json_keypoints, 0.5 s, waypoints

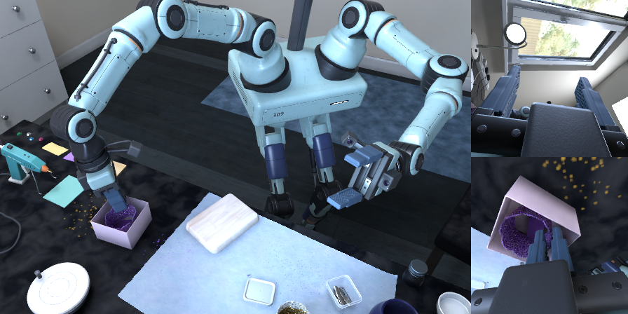R 278 -609 61, 8 18 -98, -99 -6 -9, 10. L 527 -210 247, 36 -88 31, -13 28 95, 76. Camera 920 -533 726, -71 22 -67, 30 95 0
{"right": {"points": [268.5, -629.9, 178.6, 293.3, -607.7, 62.3, 263.1, -609.6, 59.5]}, "left": {"points": [483.7, -105.0, 209.0, 521.0, -196.6, 292.4, 533.9, -223.9, 200.9]}}

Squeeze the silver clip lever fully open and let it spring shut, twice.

{"right": {"points": [267.2, -630.1, 276.0, 292.0, -607.9, 159.7, 261.7, -609.7, 156.8]}, "left": {"points": [483.8, -104.7, 209.1, 521.0, -196.3, 292.5, 534.0, -223.6, 200.9]}}
